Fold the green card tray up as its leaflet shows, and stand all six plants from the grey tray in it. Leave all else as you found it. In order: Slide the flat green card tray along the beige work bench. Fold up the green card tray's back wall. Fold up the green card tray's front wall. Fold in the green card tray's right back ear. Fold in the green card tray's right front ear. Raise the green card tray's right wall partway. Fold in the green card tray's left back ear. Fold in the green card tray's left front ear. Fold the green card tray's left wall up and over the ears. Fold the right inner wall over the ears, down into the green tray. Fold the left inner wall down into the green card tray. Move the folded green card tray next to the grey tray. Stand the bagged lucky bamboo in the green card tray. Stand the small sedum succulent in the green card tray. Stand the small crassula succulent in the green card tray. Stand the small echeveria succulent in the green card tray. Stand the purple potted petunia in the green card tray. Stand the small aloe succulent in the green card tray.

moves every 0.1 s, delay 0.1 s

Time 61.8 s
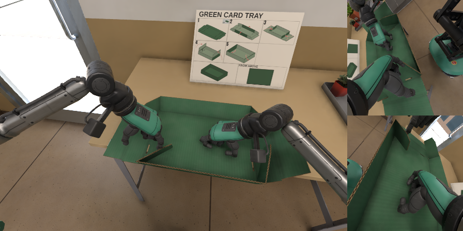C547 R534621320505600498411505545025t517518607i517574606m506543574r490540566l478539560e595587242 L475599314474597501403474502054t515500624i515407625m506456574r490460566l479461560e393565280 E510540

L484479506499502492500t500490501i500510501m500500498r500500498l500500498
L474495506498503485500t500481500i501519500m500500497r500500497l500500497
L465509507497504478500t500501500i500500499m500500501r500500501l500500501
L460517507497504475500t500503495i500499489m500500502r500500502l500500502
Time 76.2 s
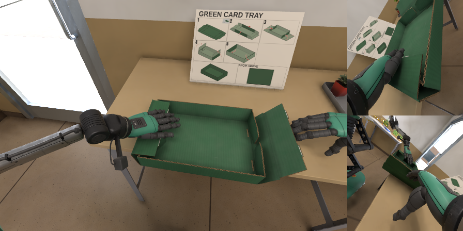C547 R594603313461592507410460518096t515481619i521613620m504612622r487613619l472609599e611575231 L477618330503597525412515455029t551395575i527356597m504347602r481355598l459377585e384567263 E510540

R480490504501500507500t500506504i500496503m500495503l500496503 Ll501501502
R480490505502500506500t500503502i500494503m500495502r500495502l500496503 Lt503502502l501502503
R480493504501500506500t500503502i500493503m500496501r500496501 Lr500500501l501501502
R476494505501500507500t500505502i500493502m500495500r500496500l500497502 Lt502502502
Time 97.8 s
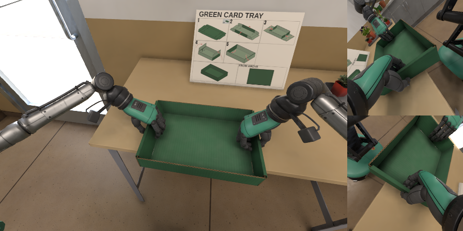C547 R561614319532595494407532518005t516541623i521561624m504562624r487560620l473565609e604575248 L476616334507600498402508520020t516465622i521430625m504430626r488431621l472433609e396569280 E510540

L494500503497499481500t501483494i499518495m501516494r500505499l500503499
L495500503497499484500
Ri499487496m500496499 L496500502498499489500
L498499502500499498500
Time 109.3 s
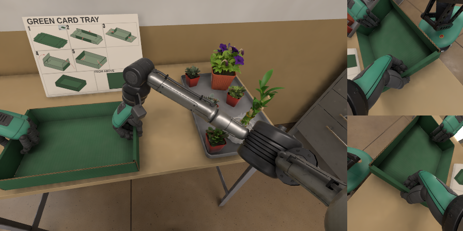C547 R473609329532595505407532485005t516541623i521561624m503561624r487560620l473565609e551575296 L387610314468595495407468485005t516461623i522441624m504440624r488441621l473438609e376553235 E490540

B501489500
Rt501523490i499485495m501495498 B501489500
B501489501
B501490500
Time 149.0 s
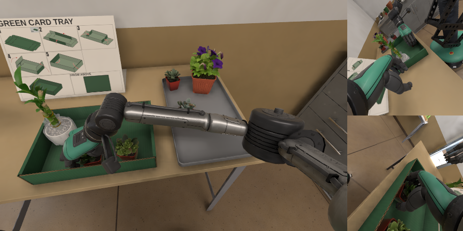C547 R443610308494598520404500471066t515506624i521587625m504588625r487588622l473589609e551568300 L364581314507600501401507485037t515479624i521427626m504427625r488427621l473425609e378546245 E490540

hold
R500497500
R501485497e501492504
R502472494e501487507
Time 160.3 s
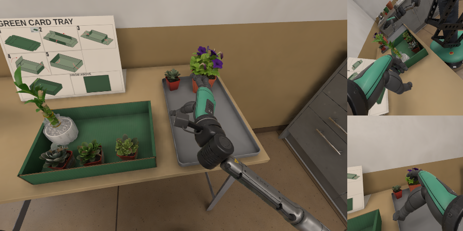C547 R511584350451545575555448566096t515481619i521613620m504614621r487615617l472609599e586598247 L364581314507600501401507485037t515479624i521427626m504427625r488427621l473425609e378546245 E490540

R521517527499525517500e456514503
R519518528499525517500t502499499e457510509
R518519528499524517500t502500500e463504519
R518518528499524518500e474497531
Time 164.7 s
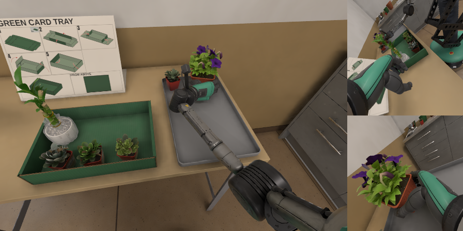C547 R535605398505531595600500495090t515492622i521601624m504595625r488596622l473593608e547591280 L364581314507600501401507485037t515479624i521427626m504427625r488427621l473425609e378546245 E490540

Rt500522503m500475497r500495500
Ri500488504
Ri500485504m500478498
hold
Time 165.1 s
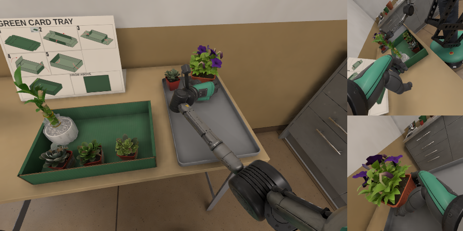C547 R535605398505530595600500495094t515489623i521604625m504593625r488592622l472591608e547591280 L364581314507600501401507485037t515479624i521427626m504427625r488427621l473425609e377546245 E490540

hold
R499498500i500482504m500481497l500501500
R499494501
R499488500
R500484500m501483497
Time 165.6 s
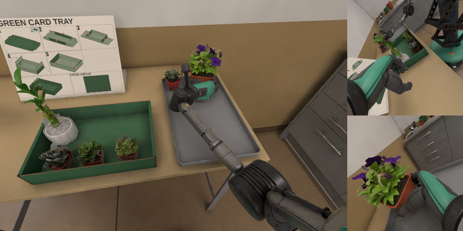C547 R535604398505531595600500495096t515487622i521605624m503591626r488591622l472591609e547591280 L364581314507600501401507485037t515479624i521427626m504427625r488427621l473425609e378546245 E490540

R500488500
R501493499
hold
hold
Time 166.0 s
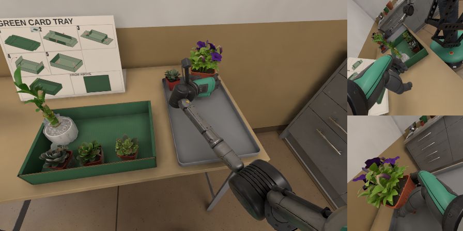C547 R535600398505531595600500495096t514486622i521605625m503591626r488591622l472591609e547591281 L364581314507600501401507485037t515479624i521427626m504427625r488427621l473425609e378546245 E490540

R499484499
R498468495500499500500e504499501
R494462485500493500500t502528504i498482504m502483498e514507491
R492467474501486500500e529513484
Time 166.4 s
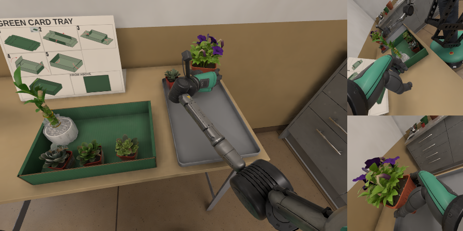C547 R534592397503531595600500497096t513486622i522604625m503591626r488591622l472591609e548591280 L364581314507600501401507485037t515479624i521427626m504427625r488427621l473425609e378546245 E490540

R489471468501482500500e538513481
R487472466501481500500e532512478
R484476467500480500500e523511477
R482479469500480500500e521508480
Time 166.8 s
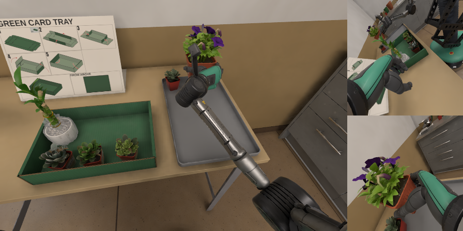C547 R528580383479531593598500522096t513486622i521604625m503591626r488591622l472591609e560596273 L364581314507600501401507485037t515479624i521427626m504427625r488427621l473425609e377546245 E490540

R483483475501481500500e523503485
R486488482501481500500e525500489
R487492485501480500500t503528504e525498491
R486494486500480500500e525496493
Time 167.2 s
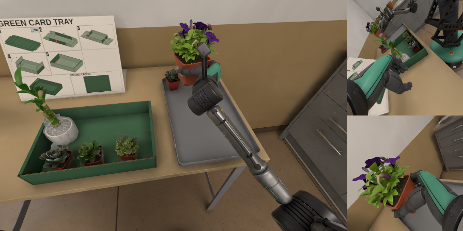C547 R520574374454531583587500549096t514486622i521604625m503591626r488591622l472591609e570598266 L364581314507600501401507485037t515479624i521427626m504427625r488427621l473425609e378546245 E490540

R484494486500481501500e524494495
R483494486501481501500e524492497
R483496486501481500500
R483497487500481500500
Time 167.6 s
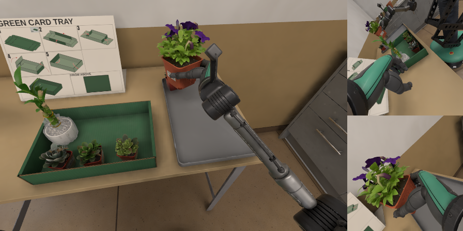C547 R512572367432531567570500571096t515486622i520604625m503591626r488591622l472591609e580596263 L364581314507600501401507485037t515479624i521427626m504427625r488427621l473425609e378546245 E490540

R483498488500480500500t501527504i499482504m502484498
R481499489500480500500
R475502486500481501500
R468504484500481501500e510488510
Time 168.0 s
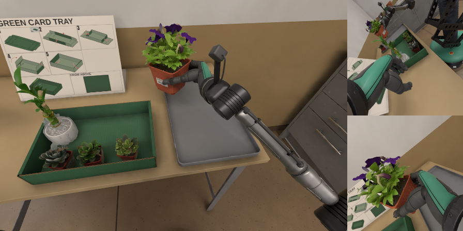C547 R503572361416531545547500588096t515486622i520603625m503591626r488591622l472591609e588591264 L364581314507600501401507485037t515479624i521427626m504427625r488427621l473425609e377546245 E490540

R464508483500481500500e506488513
R463510484500481500500e503489515
R462512484500480500500
R462512485500480500500
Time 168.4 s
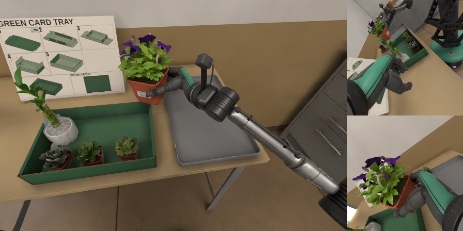C547 R486576353407531520521500598096t514486622i520603625m503591626r488591622l472591609e591586269 L364581314507600501401507485037t515479624i521427626m504427625r488427621l473425609e378546245 E490540

R463511485500481501500
R462511485500481501500
R461511484500481500500
R462511485500481500500t501526504
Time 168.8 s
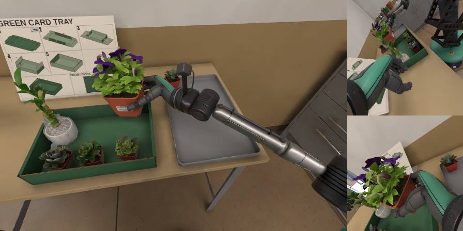C547 R470581346405531492492500600096t514486622i520603625m503591626r488591622l472591609e589581278 L364581314507600501401507485037t515479624i521427626m504427625r488427621l473425609e378546245 E490540

R466510487500483500500
R470509489500485500500e486466533
R473508490500487500500e484465531
R478507494500489499500e482478521
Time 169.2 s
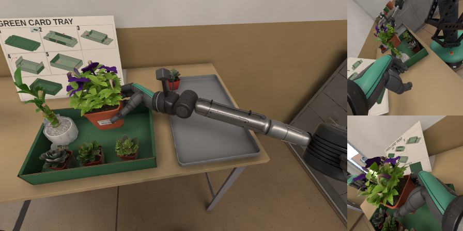C547 R455586339410531469468500595096t514486622i520603625m503591626r488591622l472591609e583570292 L364581314507600501401507485037t515479624i521427626m504427625r488427621l473425609e378546245 E490540

R481507495500490499500e479502508
R481507494500490500500e477518499
R483511493500491500500
R487518494500494500500t500525504i499482503
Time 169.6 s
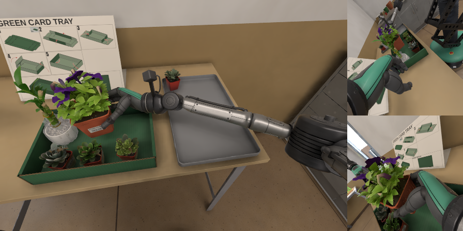C547 R447589335416531456454500589096t514486622i520603625m503591626r488591622l472591609e575569296 L364581314507600501401507485037t515479624i521427626m504427625r488427621l473425609e378546245 E490540

R492526496500497501500
R496531498
R499529499
R501520500
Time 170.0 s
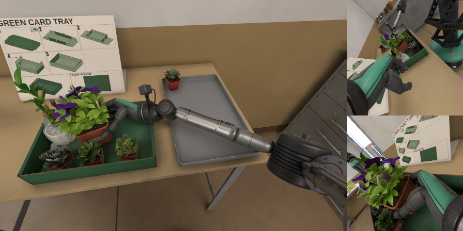C547 R444599334418531452450500586096t513485621i520603625m503590626r488591622l472591609e567579292 L364581314507600501401507485037t515479624i521427626m504427625r488427621l473425609e378546245 E490540

R501512500t501514503i499491502m501492499l500501500
Rt500501500i500499500m500499500l500501500
Rt499499499i500501500m500501500r500501500
Rt499499499i500501500m499502500r500502500l500501500
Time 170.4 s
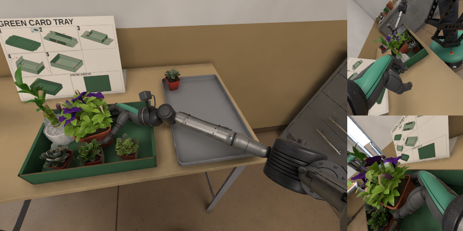C547 R444605335418532453450500587096t513483621i520603625m504590626r488591622l472592608e565581290 L364581315507600501401507485037t515479624i521427626m504427625r488427621l473425609e378546246 E490540

Rt500499499i500502499m500503500r500503500l500502499
Rt500498499i500503499m500503500r500504500l500504499
Rt501494496i501509495m500512499r500509500l500510496
Rt500494496i501507496m500517498r500517498
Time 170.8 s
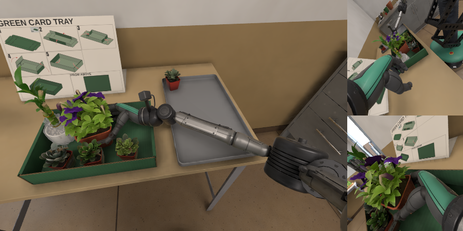C547 R444605335418533453450501587096t513481619i520606624m504594626r488595622l472595607e566581291 L364581314507600501401507485037t515479624i521427626m504427625r488427621l473425609e378546245 E490540

Rt502497498i501506497m500517496r500516496l499515491
Rt502501501i501506497r500511496
Rt497504502
Rt500505503
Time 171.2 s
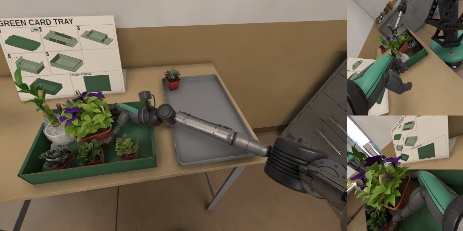C547 R444605335418533453450501587096t515477617i521610622m503612622r488613618l472607601e566581291 L364581314507600501401507485037t515479624i521427626m504427625r488427621l473425609e378546245 E490540

Rl500502498
Rt501502501l500502498
Rt502500500
R505498501t501500500l500502498
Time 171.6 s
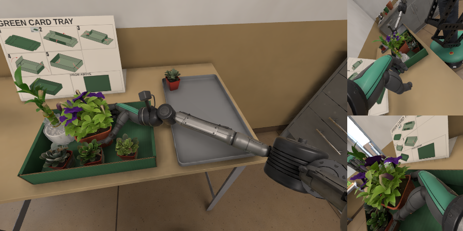C547 R444605335418533453450501587096t514481619i521611622m503612622r488613618l473607601e566581291 L364581314507600501401507485037t515479624i521427626m504427625r488427621l473425609e378546245 E490540

R515488507
R524478514l499504497
R527473515e520488504
R527474515e519486504
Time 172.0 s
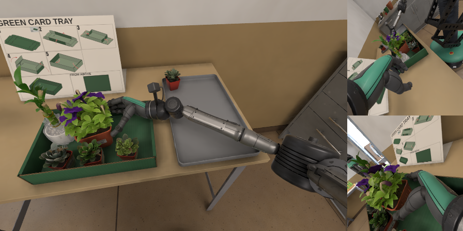C547 R451599338418531453450500587096t515481620i521611622m503612622r488613618l473607601e570579290 L364581314507600501401507485037t515479624i521427626m504427625r488427621l473425609e378546245 E490540

R526474516l499502498
R526473521503501496500t500505503i500496502m501495503r500496503l499498501
R528471530510503486500t500506502i500494502m501498500r500495503
R530470538515504479500t500503501i500494502m500498501r500499501l499498502
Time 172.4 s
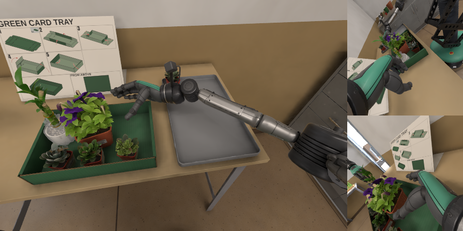C547 R461590345418533454451500587096t515482620i521610622m504612623r488613618l473606601e578573293 L364581315507600501401507485037t515479624i521427626m504427625r488427621l473425609e378546245 E490540

R532473543517505476500t500505502i500496501m500495501r500496502l499499501
R533479543517505476500t500508502i500497500m500490502r500491501l500496502
R534485543518505476500t500509503m500490502r500489502l500498501
R534492543518505475500t500509501i500501499m500493501r500489500l500498501
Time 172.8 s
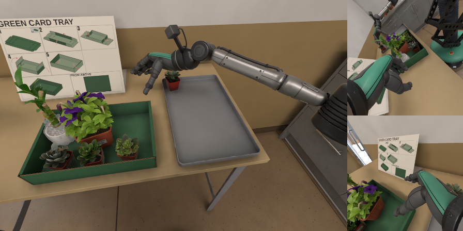C547 R477579365435571473457494590094t515491624i521597627m504603625r488604621l472601604e583553300 L364581315507600501401507485037t515479624i521427626m504427625r488427621l473425609e378546245 E490540

R535497543518506475500t500506500m500494500r500495500l500497502
R533503540518506476500t500505500i500499498r500495500e494479507
R529510537517505477500i500503499m500499500r500499500l500496502e492483506
R526516535516504477500t500512501i500499500m500497500r500498500
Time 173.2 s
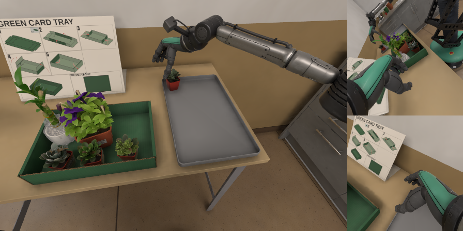C547 R491579382459591495460487591082t515498624i521596627m504596625r488596621l472598606e582543303 L364581314507600501401507485037t515479624i521427626m504427625r488427621l473425609e378546245 E490540

R524522534516505478500t500501500i500502499m500498500
R518521527513504482500t500498500i500499499
R509512514
R502504503502500497500t500499500i500502500
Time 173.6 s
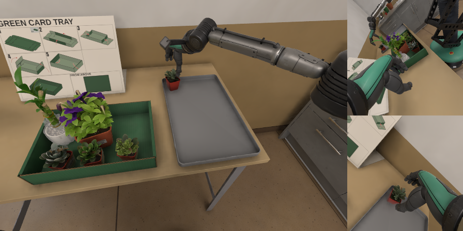C547 R503587397491598518461480590079t515501625i521596626m504594625r488595621l472596607e577540305 L364581314507600501401507485037t515479624i521427626m504427625r488427621l473425609e378546245 E490540

Rt500499500i500498500
hold
hold
hold
R499501500
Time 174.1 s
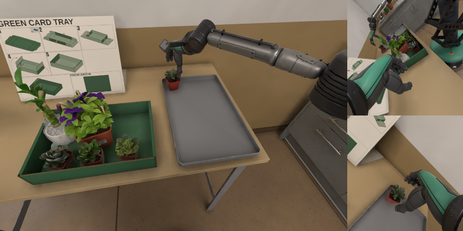C547 R503588397492598519461480590079t515499625i521594626m504594625r488595621l472596607e576540306 L364581314507600501401507485037t515479624i521427626m504427625r488427621l473425609e378546245 E490540

hold
hold
hold
R498517503500499500500
R497534507500498500500
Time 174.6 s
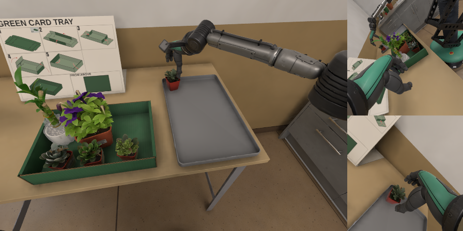C547 R503588397492598519461480590079t515499625i521594626m504594625r488595621l472596607e576541306 L364581314507600501401507485037t515479624i521427626m504427625r488427621l473425609e378546245 E490540

R496544508
R496542508t500502500i500498500m500497500r500497500l500498501
R497532506t500501500i501500500m500499500l500497501e486512501
R499519503t500507500i500497500m500498500r500497500e491506501
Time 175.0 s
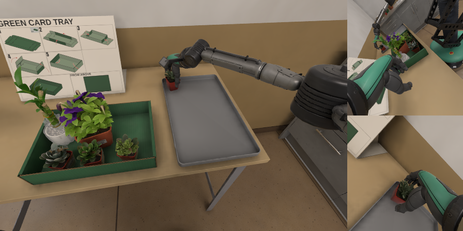C547 R501604400492598518459480589079t515500625i521593626m504593625r488594621l472596607e569548306 L364581314507600501401507485037t515479624i521427626m504427625r488427621l473425609e378546245 E490540

R500507501t500503500i500498500m500498500
R500502500t500505500i500497500
Rt501511500i500493500m500495500
Rt500501500i500498500m500497500r500497500l500493501
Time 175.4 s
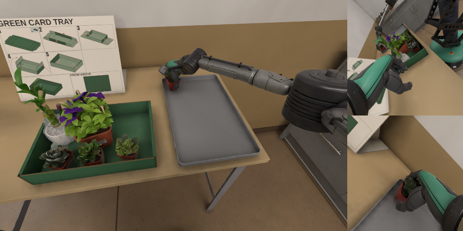C547 R501609401492598519459480589071t515504625i521591626m504591625r488591621l472593608e567550306 L364581314507600501401507485037t515479624i521427626m504427625r488427621l473425609e378546245 E490540

Rt500503500i500496500m500495500r500495500l500491501
Rt500502500i500496500m500495500r500495500l500491501
Rt500502500i500496500m500495500r500495500l500493500
Rt500502500i500496500m500495500r500495500l500494500
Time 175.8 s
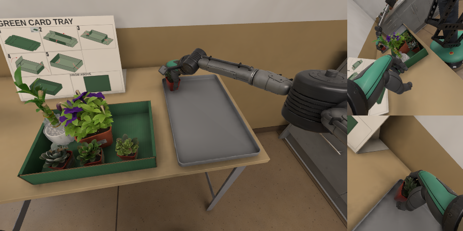C547 R501610401492598519459480589063t515509625i521587626m504586625r488588621l472585609e567550306 L364581314507600501401507485037t515479624i521427626m504427625r488427621l473425609e378546245 E490540

Rt500503500i500496500m500495500r500495500l500494500
Ri500495500m500495500r500495500l500494500
Rt500503500i500495500m500495500r500495500l500494500
Rt500503500i500501500m500495500r500495500l500494500
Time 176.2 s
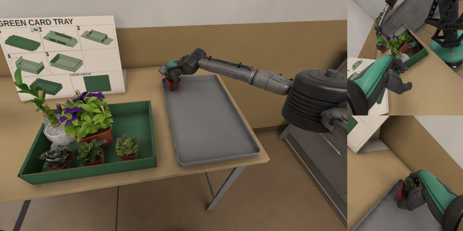C547 R501610401492598519459480589052t515513625i521581626m504579625r488581621l472576609e567550306 L364581314507600501401507485037t515479624i521427626m504427625r488427621l473425609e378546245 E490540

Rt500499500i500502500m500495500r500495500l500494500
Rt500500499i500499500m499500500r500494500l500502500
Rt500508499i500494500m500499500r500499500
Rt500515498i500491499m500498499r500498500
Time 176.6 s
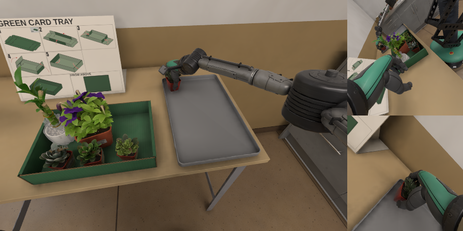C547 R501609401492598519459480589052t515511625i521581626m504575625r488576622l472570609e567550306 L364581314507600501401507485037t515479624i521427626m504427625r488427621l473425609e378546245 E490540

Rt501519498i500491499m500496499r500498500
Rr500497499
R500498500t501519497i500492499m500494499r500496499l500498500
R500495500
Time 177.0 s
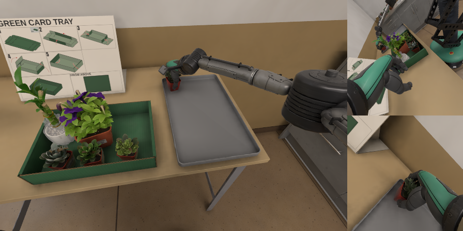C547 R501609401492598518459480589046t516514624i521575625m504575625r488576622l472574609e567550306 L364581314507600501401507485037t515479624i521427626m504427625r488427621l473425609e378546245 E490540

R500486500t500519497
R500477500
R501467500
R501465499
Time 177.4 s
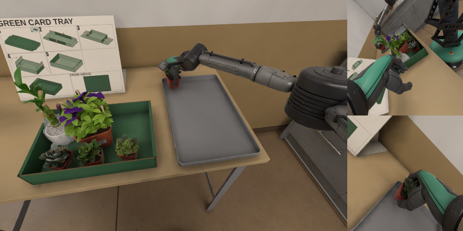C547 R501604401492598519459479589045t516514625i521575625m504575625r487575621l473573609e568547306 L364581314507600501401507485037t515479624i521427626m504427625r488427621l473425609e378546245 E490540

R500475500
hold
R500499500
hold
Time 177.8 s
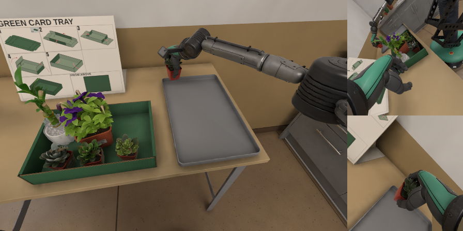C547 R501594402492598519459480589045t516514625i521575625m504575625r487575621l473573609e570544307 L364581314507600501401507485037t515479624i521427626m504427625r488427621l473425609e378546245 E490540

R499498496500498500500
R491490479500489500500e515494497
R483482459500480501500e526491494
R478480449500475500500
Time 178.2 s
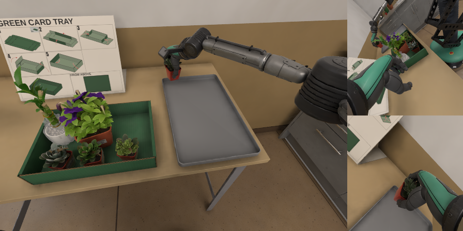C547 R499593398490598518453480586045t516514625i521575625m504574625r487575621l473573609e573543306 L364581314507600501401507485037t515479624i521427626m504427625r488427621l473425609e378546245 E490540

R475481447500473500500
R472486447499473500500t499519497
R471491448499473500500
R470495449499473501500
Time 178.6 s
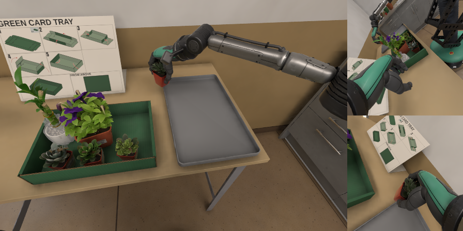C547 R488586377485598514425479563045t516514625i521575625m504574625r487575621l473573609e581541304 L364581314507600501401507485037t515479624i521427626m504427625r488427621l473425609e377546245 E490540

R470500450499474501500e496504501
R470507453499479500500
R471514457499483500500
R472522461499485500500
